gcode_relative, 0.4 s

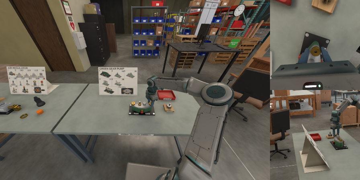R 575 81 85, 1 -3 -100, -88 -47 0, 41. Camera 10 159 647, 80 8 -60, 10 -99 0

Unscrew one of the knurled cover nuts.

G91 G1 X0.2 Y1.3 Z0.4 A0.2 B-0.8 C-43.9 S41.3
